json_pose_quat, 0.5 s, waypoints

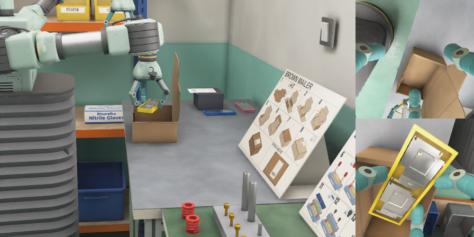R 462 -4 883, 0 -1 -100, -89 45 0, 54, tips 0 -42 142, 26 19 138, -25 18 138. L 420 341 1079, 0 0 -100, 71 70 0, 81, tips 0 49 147, 42 -24 147, -42 -24 147. Base. Camera 214 -1596 1288, 21 94 -27, 98 -21 2
{"right": {"position": [0.462, -0.004, 0.883], "rotation": [0.003, 0.526, -0.851, 0.003], "gripper": 0.054, "thumb": [0.000, -0.042, 0.142], "index": [0.026, 0.019, 0.138], "middle": [-0.025, 0.018, 0.138]}, "left": {"position": [0.420, 0.341, 1.079], "rotation": [0.001, 0.385, 0.923, -0.001], "gripper": 0.081, "thumb": [0.000, 0.049, 0.147], "index": [0.042, -0.024, 0.147], "middle": [-0.042, -0.024, 0.147]}, "base": [0.000, 0.000, 0.000]}

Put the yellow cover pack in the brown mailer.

{"right": {"position": [0.476, 0.109, 0.855], "rotation": [-0.002, 0.655, -0.756, 0.001], "gripper": 0.039, "thumb": [0.000, -0.030, 0.139], "index": [0.023, 0.011, 0.136], "middle": [-0.023, 0.011, 0.136]}, "left": {"gripper": 0.082, "middle": [-0.041, -0.024, 0.147]}}
